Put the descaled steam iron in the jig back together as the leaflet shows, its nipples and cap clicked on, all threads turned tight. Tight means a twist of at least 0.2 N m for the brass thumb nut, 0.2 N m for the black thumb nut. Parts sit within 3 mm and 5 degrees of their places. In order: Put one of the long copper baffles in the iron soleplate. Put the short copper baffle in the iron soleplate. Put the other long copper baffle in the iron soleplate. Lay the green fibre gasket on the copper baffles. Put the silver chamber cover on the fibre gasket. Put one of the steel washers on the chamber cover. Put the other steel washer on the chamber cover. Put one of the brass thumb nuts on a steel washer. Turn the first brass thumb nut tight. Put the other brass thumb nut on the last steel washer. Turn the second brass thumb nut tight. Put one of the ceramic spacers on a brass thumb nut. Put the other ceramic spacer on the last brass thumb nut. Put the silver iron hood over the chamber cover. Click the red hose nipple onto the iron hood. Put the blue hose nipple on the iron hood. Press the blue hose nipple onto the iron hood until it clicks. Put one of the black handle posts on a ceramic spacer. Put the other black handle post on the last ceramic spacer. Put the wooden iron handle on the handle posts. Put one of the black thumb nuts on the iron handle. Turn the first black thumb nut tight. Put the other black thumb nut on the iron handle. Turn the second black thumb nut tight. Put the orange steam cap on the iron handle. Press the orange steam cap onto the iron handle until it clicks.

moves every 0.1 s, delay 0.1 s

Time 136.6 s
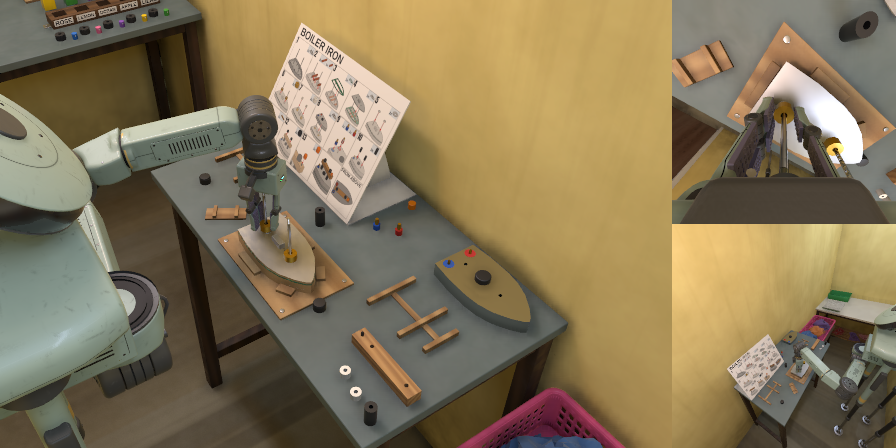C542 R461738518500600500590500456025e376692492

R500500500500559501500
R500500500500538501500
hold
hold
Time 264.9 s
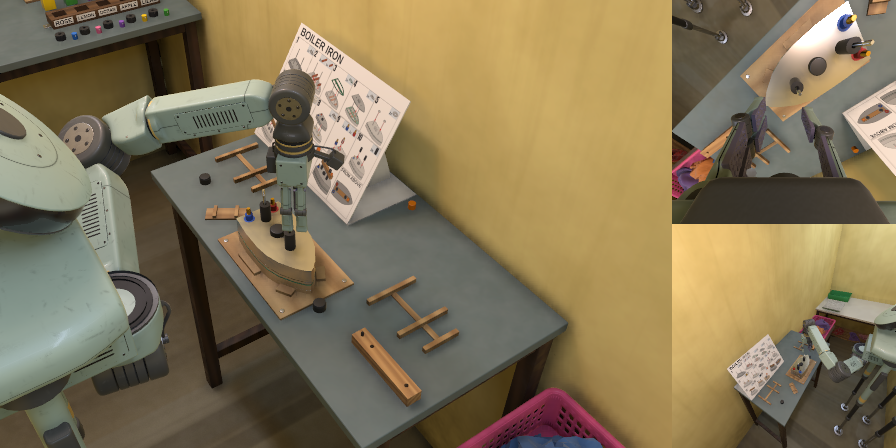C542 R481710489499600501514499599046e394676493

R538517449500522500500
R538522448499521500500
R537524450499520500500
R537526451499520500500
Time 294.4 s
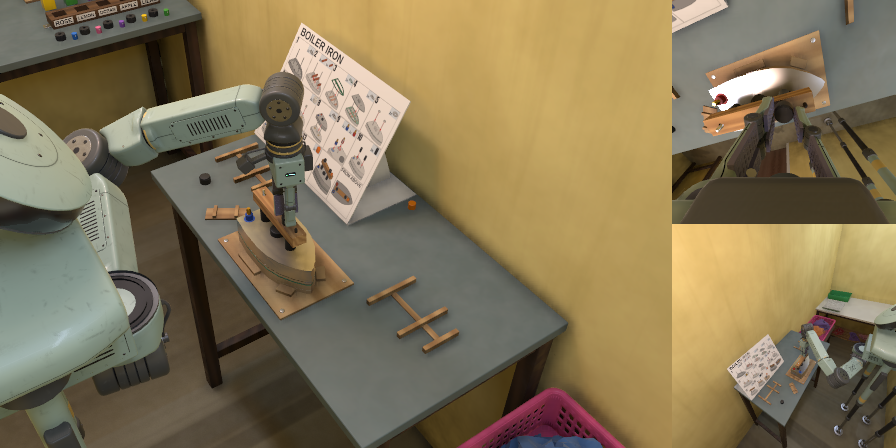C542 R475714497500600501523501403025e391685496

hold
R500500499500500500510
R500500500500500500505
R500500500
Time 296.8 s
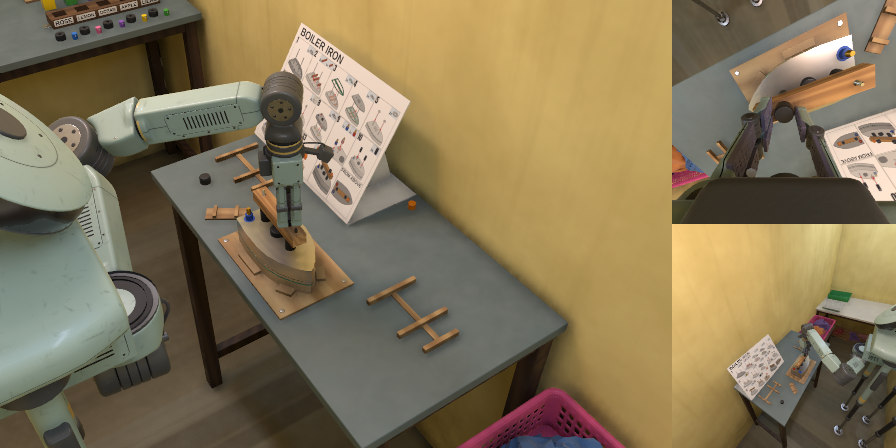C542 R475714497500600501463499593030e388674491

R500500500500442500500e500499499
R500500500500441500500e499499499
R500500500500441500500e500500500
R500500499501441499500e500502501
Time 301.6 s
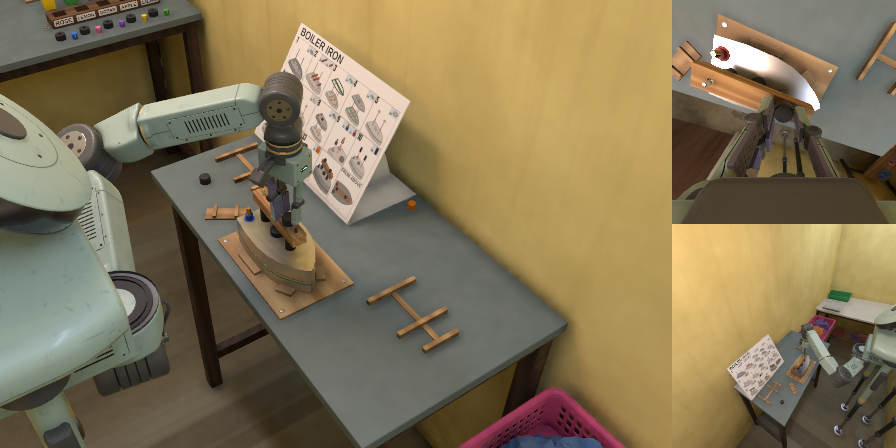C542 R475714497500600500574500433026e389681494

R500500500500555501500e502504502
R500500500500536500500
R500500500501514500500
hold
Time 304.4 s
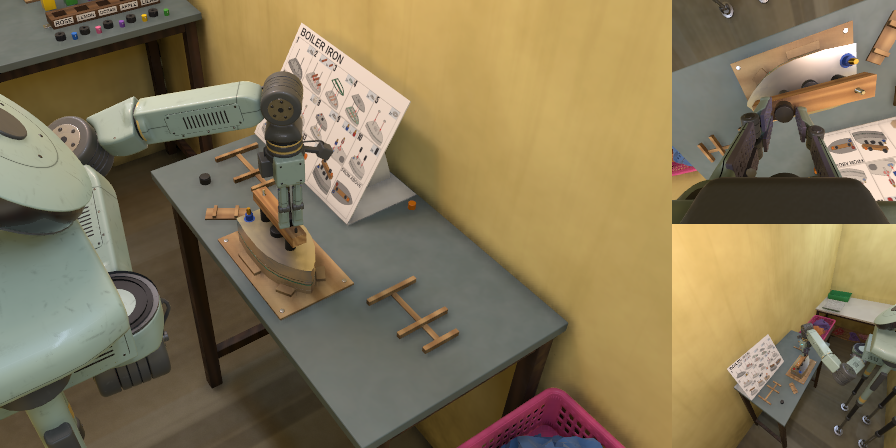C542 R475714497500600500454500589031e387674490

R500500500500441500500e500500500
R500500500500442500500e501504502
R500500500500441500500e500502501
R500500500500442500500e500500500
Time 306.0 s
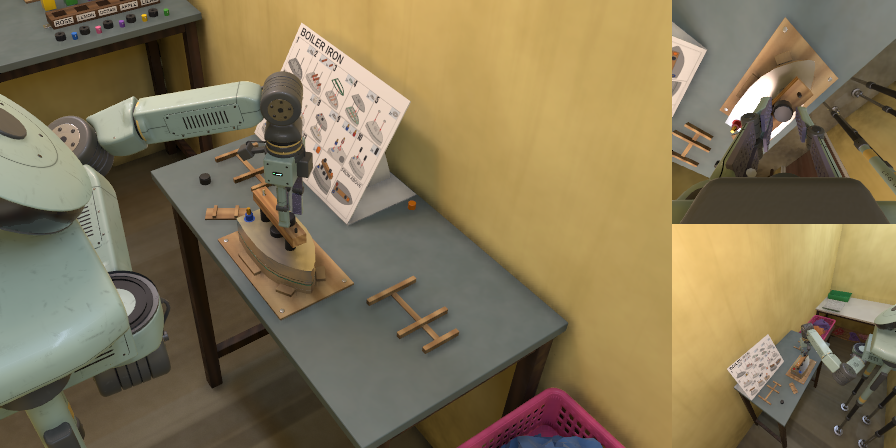C542 R475714497499600500474500403031e388674490

R500500500500500500492
hold
hold
hold
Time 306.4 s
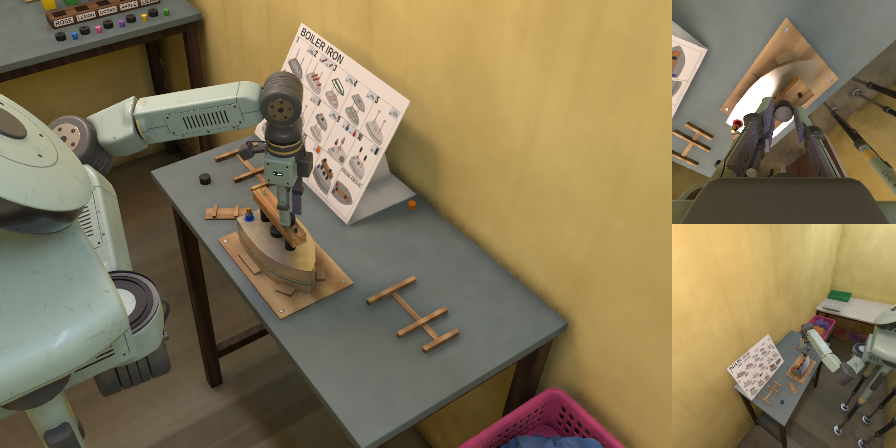C542 R475714497499600500475500403026e388674490

hold
R500500499500501500496
R500500499500504500500
R500500499500523500500
R500500499500544500500
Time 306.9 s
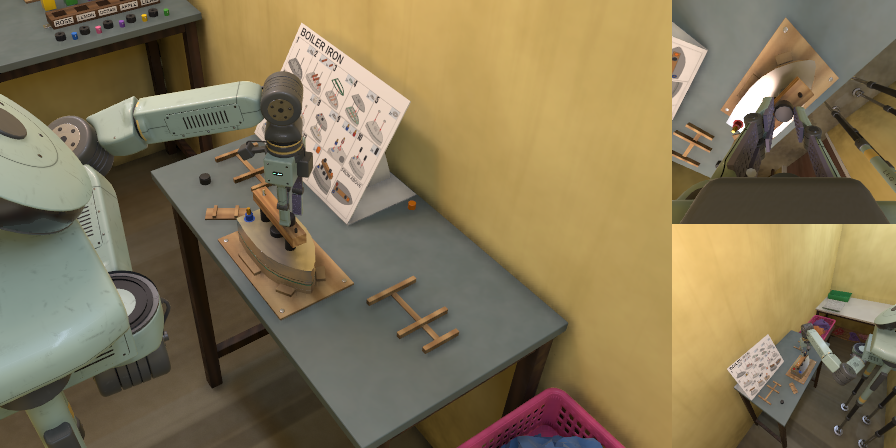C542 R475714497499600501470500405026e388676491

R500500499499556500500e503513507
R500500499499559500500
R500500499499560501500e501503502
R500500499500559501500e501501501
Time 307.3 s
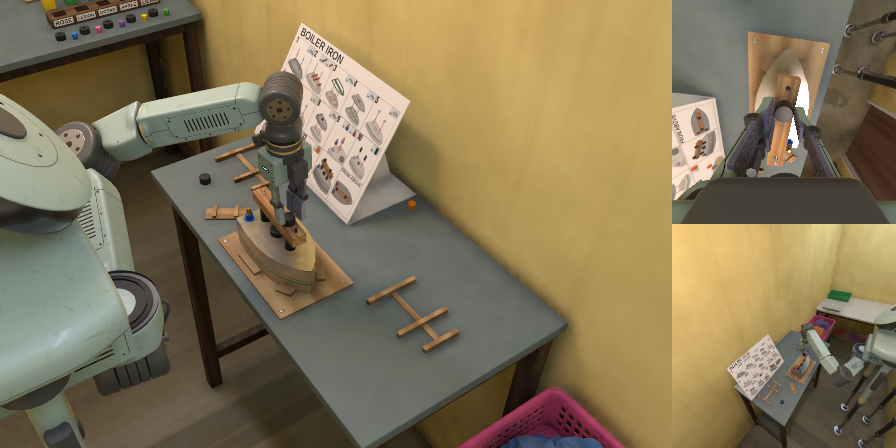C542 R475714497500600501412500453026e389680494

R500500499500559501500e500498499
R500500499499558501500e500499499
R500500499499559501500e501502501
R500500499499560501500e500499500
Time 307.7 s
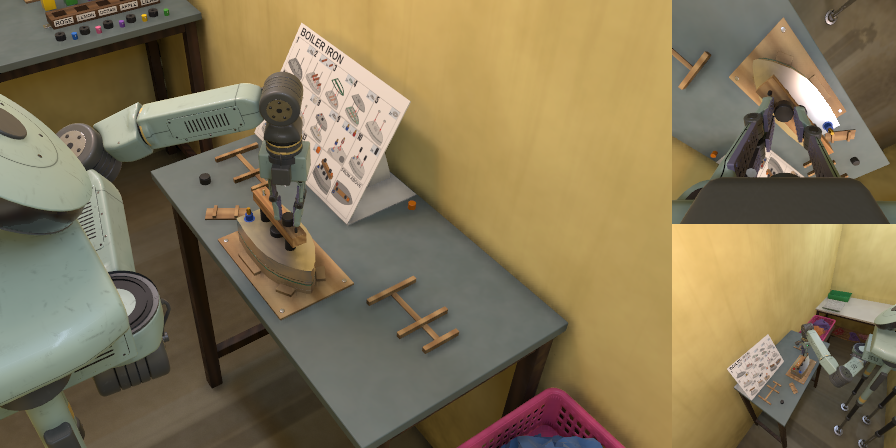C542 R475714497500600501406500533026e389680493

R500500499500559501500e500499500
R500500499500558501500e500498499
R500500499500559501500e500498499
R500500499500559501500e501501501
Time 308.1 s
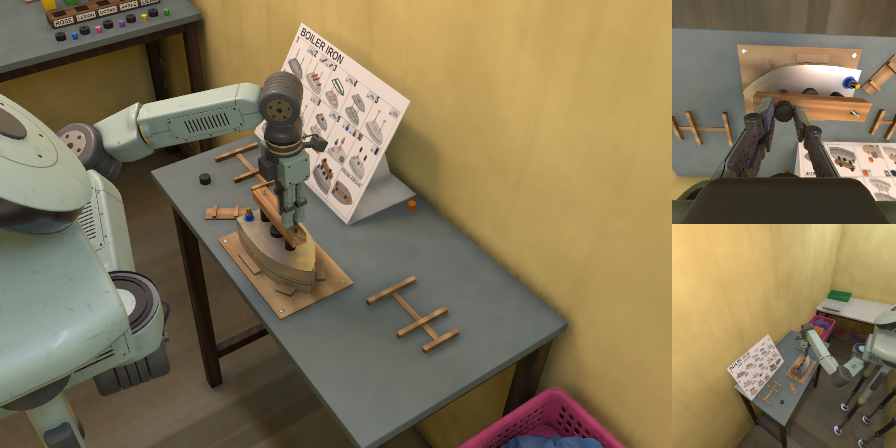C542 R475714497500600501452499588026e389680493

R500500499500560501500e500499500
R500500500500559501500e500500500
R500500500500558501500e500499500
R500500500499559501500e501499500
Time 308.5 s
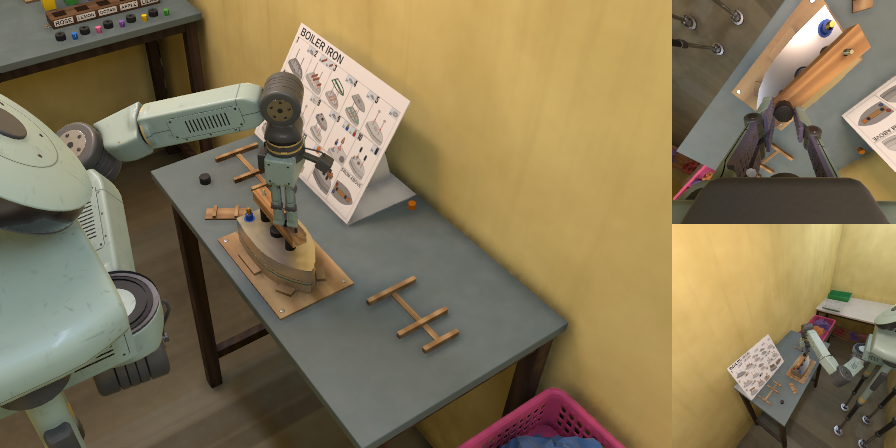C542 R475714497500600501533499595026e389680493

R500500500499558501500e499500500
R500500500499559501500e500498499
R500500500500559501500e499500500
R500500500500558501500e501499500
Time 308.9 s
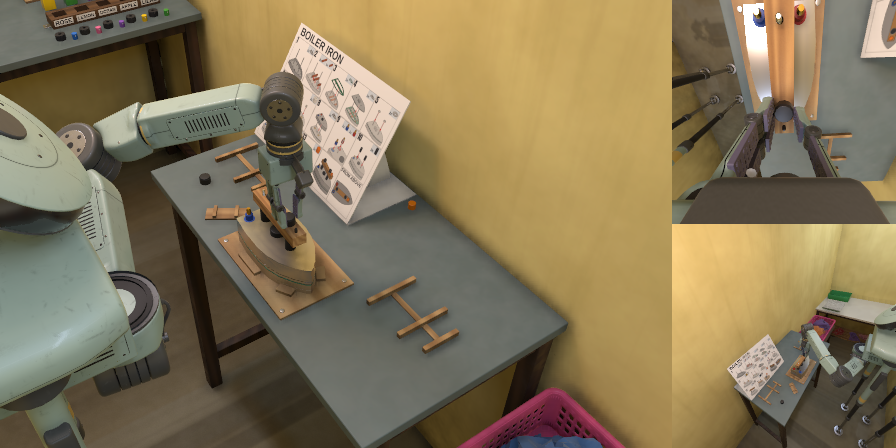C542 R475714497500600501592500539026e389680493

R500500500500559501500e501499500
R500500500500559501500e501501501
R500500500500557501500e500498499
R500500500500558501500e502503502
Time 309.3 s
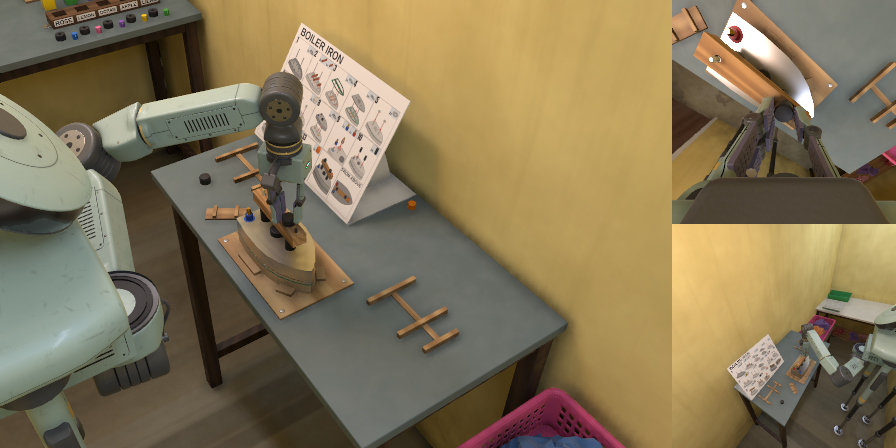C542 R475714497500600501591500459025e389680493

R500500499500559501500
R500500499500555501500e503507504
R500500499500536501500e500497499
R500500499500514500500
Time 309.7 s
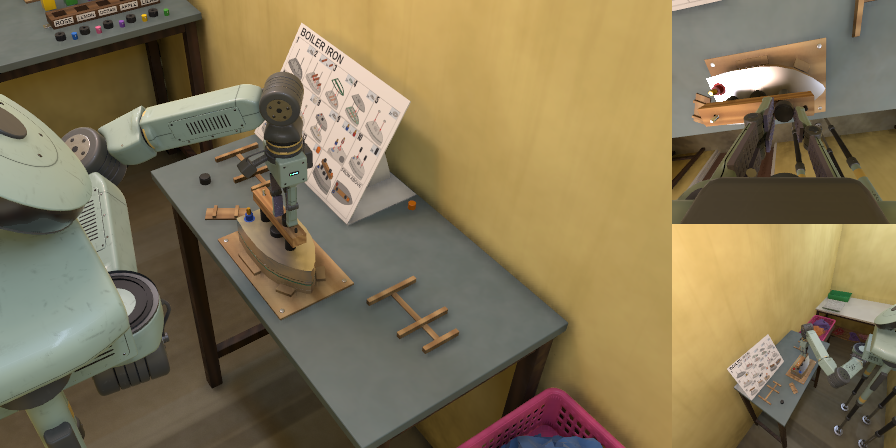C542 R475714497500600500533500405025e390683495

hold
hold
R500500499500499500510
R500500499500499500505
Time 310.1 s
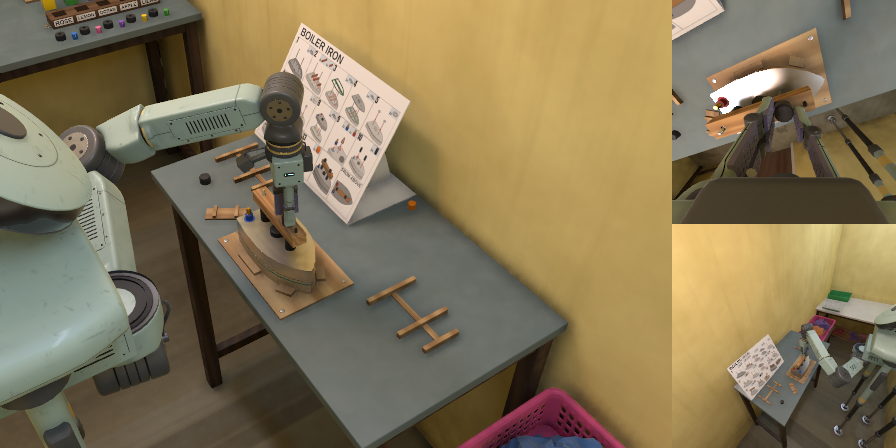C542 R475714497500600500520501402025e390682494

hold
R500499500500500500500
R500500501500497500500
R500500500500479500500
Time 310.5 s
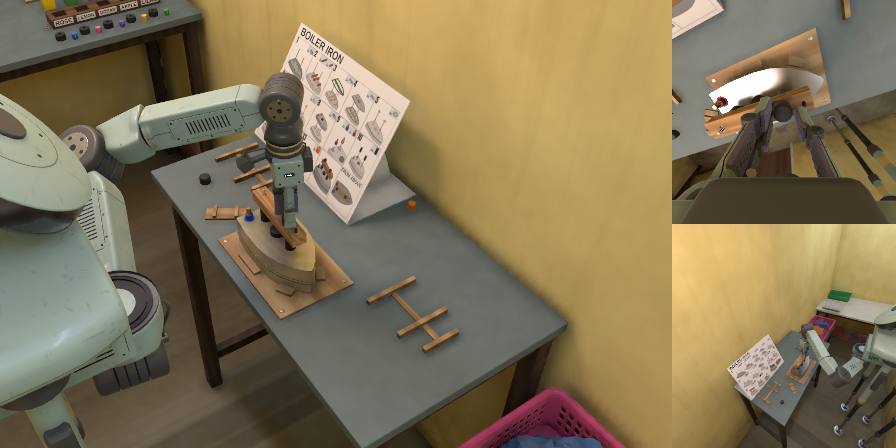C542 R475714497500600500521501402031e390682494

R500500500500459500500e494481490
R500499500500448500500
R500499501501446500500e497487493
R500500500500445499500e498496497
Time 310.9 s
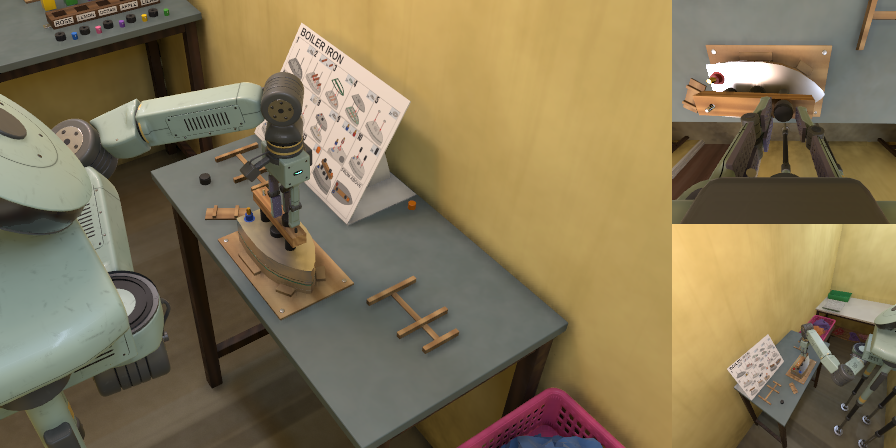C542 R475714497499600500570501429031e388675491

R500501500500446499500e499502500
R500500500500446500500e499497498
R500499500500446500500e499498499
R500500500501446500500e500501501
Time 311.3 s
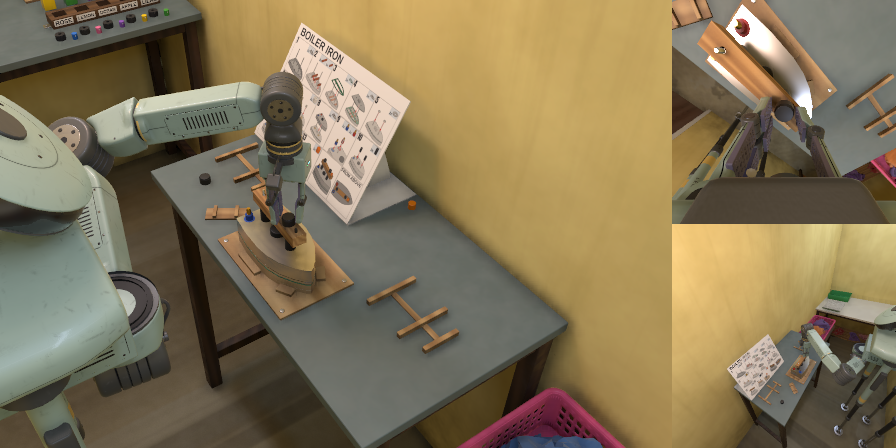C542 R475714497500600500599501488031e388674490

R500500500501446499500e500500500
R500500500500445499500e499503501
R500500500500448500500e500499500
R500501501500461500500e501503502
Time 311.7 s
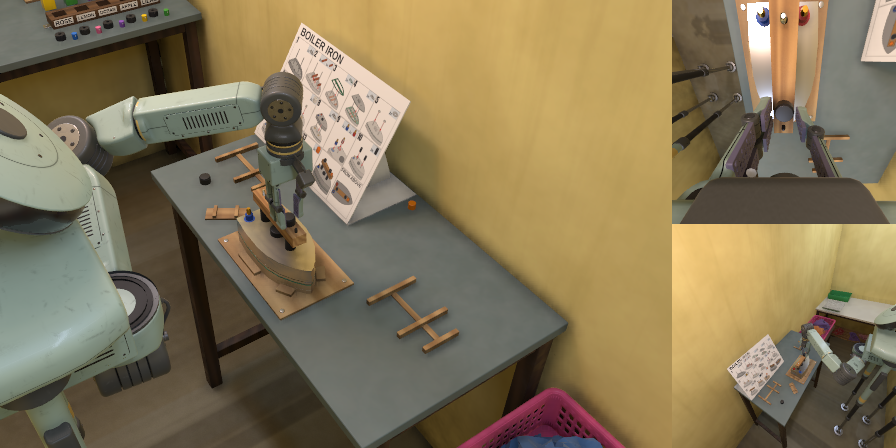C542 R475714497500600501580500560031e387674490

R500502500500477500500e501507504
R500502500500490500500
R500501500500497500500
hold
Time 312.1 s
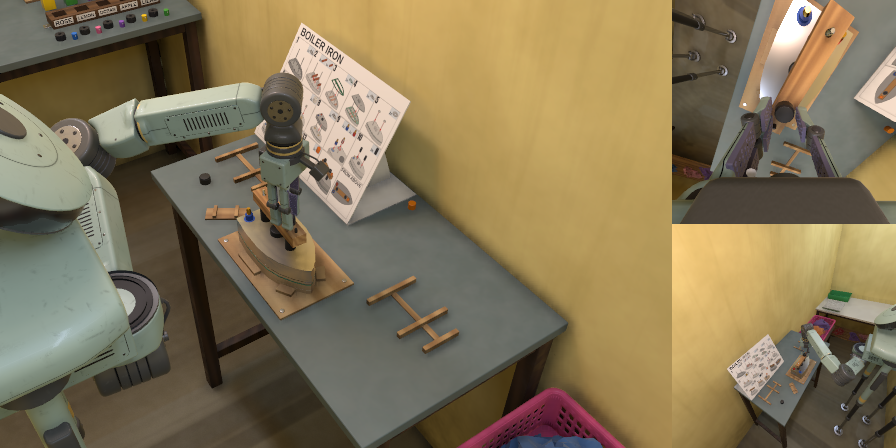C542 R475715497500600500550500586031e388676491

hold
R500500500500500500486
hold
hold
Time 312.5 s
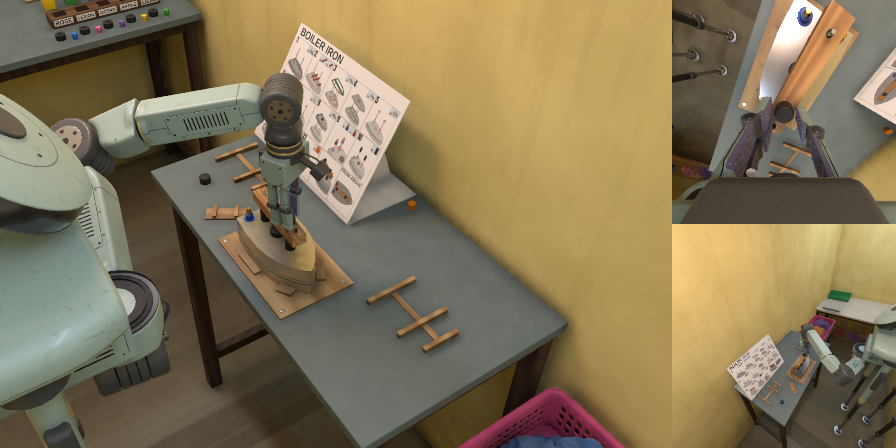C542 R475715497500600501550500587029e388676491

hold
hold
hold
hold
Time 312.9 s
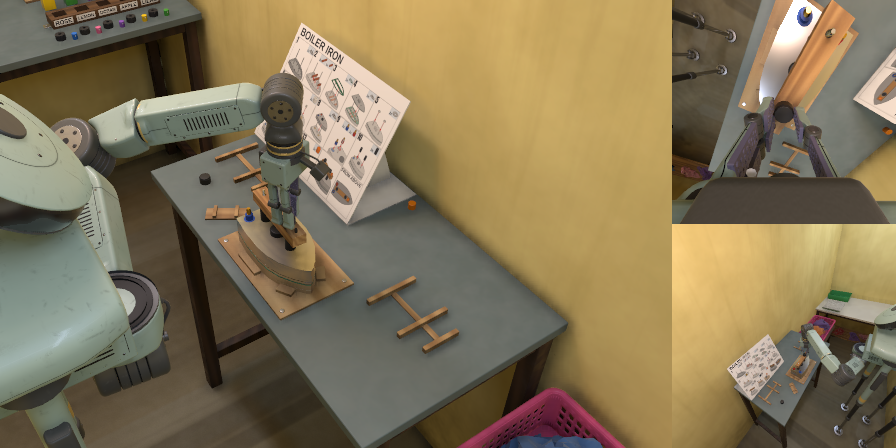C542 R475715497500600501550500587025e388676491

hold
R500500500500512500500
R500500500500533500500
R500500500500550500500e504512506
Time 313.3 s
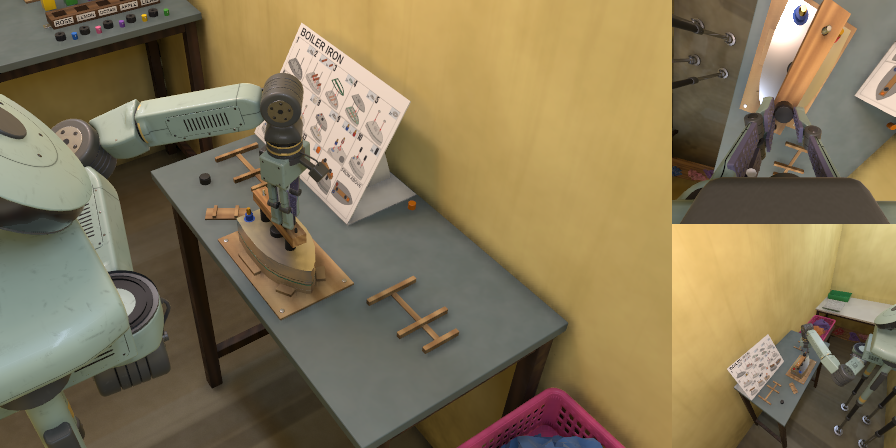C542 R475715497500600501567500574025e388679493

R500500500500555501500e503507504
R500500499500556501500e501500500
R500500499499557501500e500498499
R500500499499557501500e500498499
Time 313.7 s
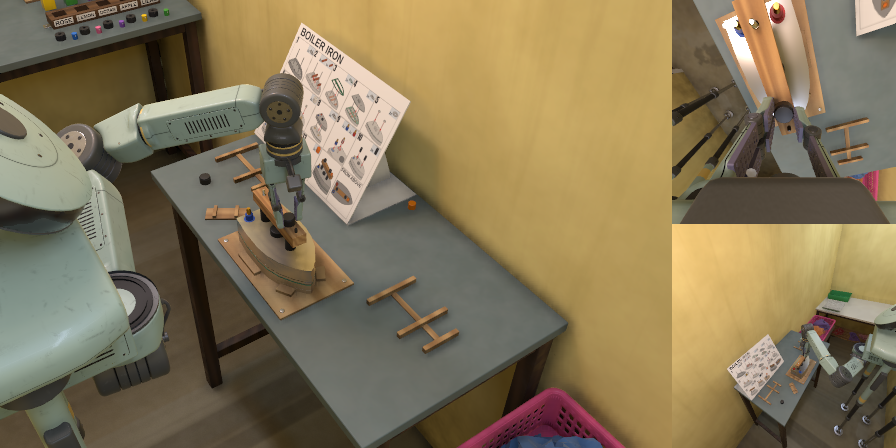C542 R475715497500600501600500506025e389680493

R500500499499558501500e500497499
R500500499500557501500e502502502
R500500499500556501500e501501501
R500500499500557501500e502504502
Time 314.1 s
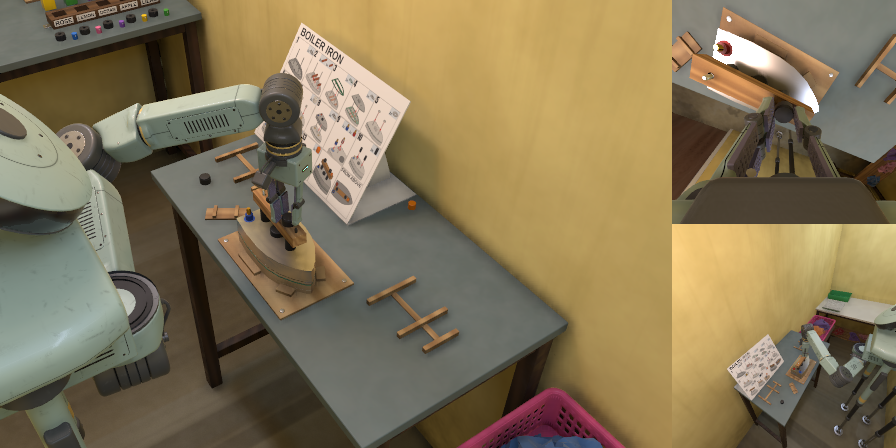C542 R475715497500600501580500440025e389680493

R500500499500557501500
R500500499500545501500
R500500499500525501500
hold
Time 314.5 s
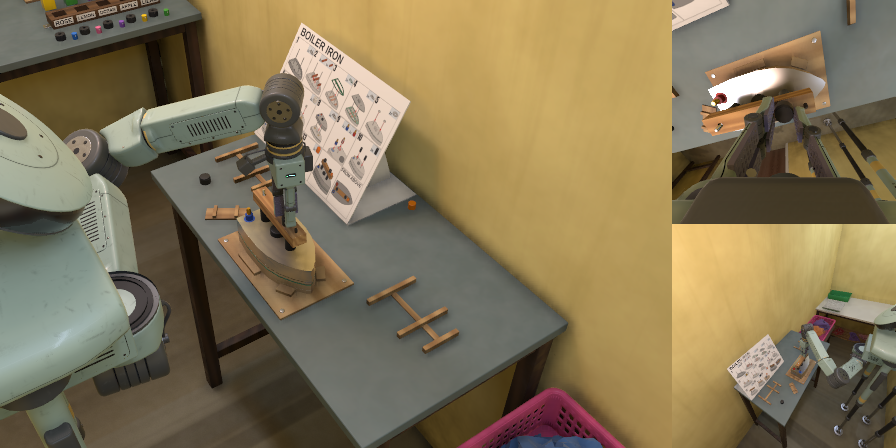C542 R475715497500600501524501403025e390685495

hold
hold
R500500499499501500510
R500500499499501500507
hold
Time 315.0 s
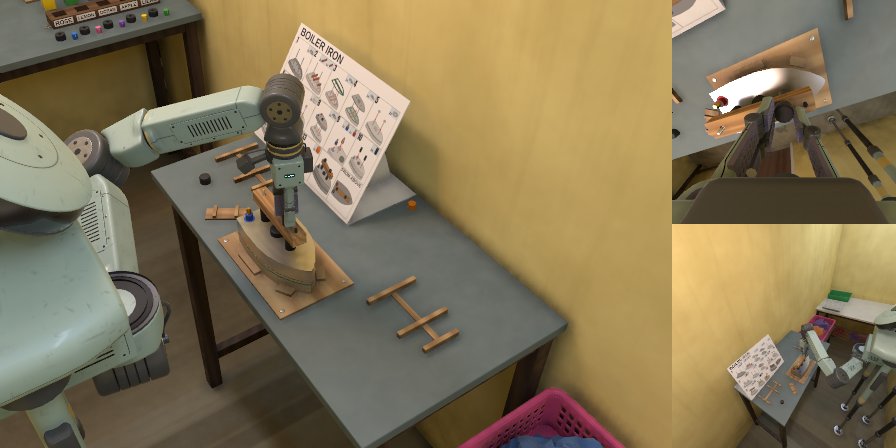C542 R475715497499600501522501402026e391685496

hold
hold
hold
R500493500500498500511
R499486502500495500500e499488496
